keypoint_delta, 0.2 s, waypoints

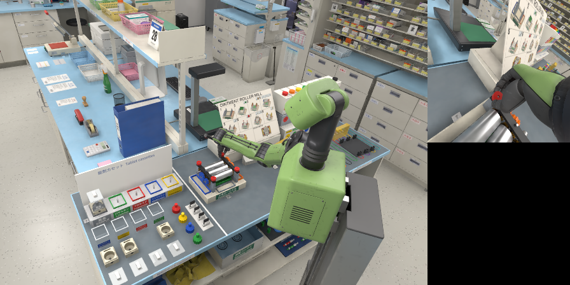R 101 1071 1378, -8 100 4, 45 0 89, 18, tips 16 30 124, 23 62 125, 5 64 123, -11 44 55. Base. Camera 1209, 3 58 81, 100 -5 0

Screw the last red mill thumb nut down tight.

R509501493485497528477498500t503528488i499488495m500488496r500500500 B500500500
